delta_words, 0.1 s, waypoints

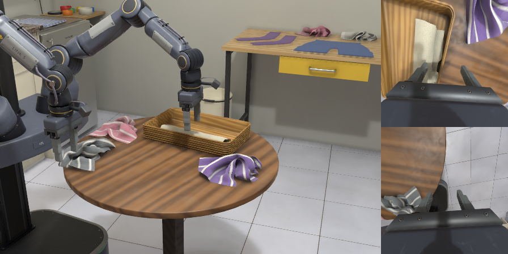R -360 599 1228, 0 100 0, -40 0 -91, 62. L 6 623 1514, 3 100 -1, -36 0 -93, 84. Camera 731, 0 39 92, 100 0 0

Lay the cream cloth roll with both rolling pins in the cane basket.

R right 0 tipaway 0 L right 3 down 2 away 49 tipaway 1 cw 5 tipleft 1
